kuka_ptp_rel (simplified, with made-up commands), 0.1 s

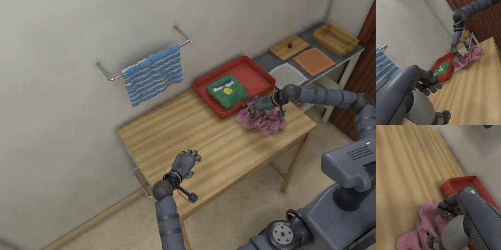R joints 84 42 -74 101 77 -67 18, 575 -106 909, 0 0 -100, 76 65 0, 43, tips 15 18 124, 21 76 125, 4 77 125, -13 77 122, -28 79 109. L joints 86 88 -72 106 140 -55 -50, 472 312 1011, 24 -40 -88, -45 76 -47, 44, tips 15 -17 124, 21 -76 125, 4 -76 126, -13 -77 122, -28 -79 109. Torso joints 558. Base. Camera -53 549 2099, 53 -24 -81, -50 -86 -8

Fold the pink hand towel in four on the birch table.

R: PTP_REL {A1 -0.61, A2 0.12, A3 -0.21, A4 0.16, A5 -0.54, A6 0.53, A7 0.06}
R: GRIP(43.6)
L: GRIP(44.5)
